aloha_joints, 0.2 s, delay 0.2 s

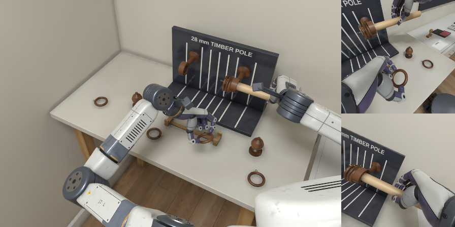R joints 88 7 -81 83 31 -72 90, 675 118 185, 38 28 -88, 92 -9 37, 22, tips 15 28 124, 21 65 125, 4 65 125, -12 63 121, -27 63 109. L joints 32 60 -14 105 95 -80 13, 493 281 102, -28 -44 -85, -90 42 7, 32, tips 16 -15 109, 16 -78 108, 6 -45 63, -10 -43 56, -22 -42 51. Torso joints 637. Base. Camera -138 130 866, 65 28 -71, 38 -93 -2
[0.555, 1.045, -0.253, 1.831, 1.660, -1.399, 0.221, 0.33, 0.016, -0.015, 0.109, 0.016, -0.078, 0.108, 0.006, -0.045, 0.063, -0.010, -0.043, 0.056, -0.022, -0.042, 0.051, 1.540, 0.117, -1.422, 1.454, 0.537, -1.264, 1.566, 0.23, 0.015, 0.028, 0.124, 0.021, 0.065, 0.125, 0.004, 0.065, 0.125, -0.012, 0.063, 0.121, -0.027, 0.063, 0.109, 0.637, 0.000, 0.000, 0.000]

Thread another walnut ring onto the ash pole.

[0.644, 0.974, -0.250, 1.577, 1.787, -1.425, 0.586, 0.17, 0.017, -0.021, 0.108, 0.016, -0.074, 0.108, 0.006, -0.045, 0.062, -0.010, -0.042, 0.056, -0.021, -0.042, 0.051, 1.541, 0.117, -1.421, 1.454, 0.536, -1.267, 1.568, 0.07, 0.016, 0.058, 0.112, 0.020, 0.051, 0.120, 0.004, 0.058, 0.122, -0.012, 0.059, 0.120, -0.027, 0.061, 0.108, 0.637, 0.000, 0.000, 0.000]
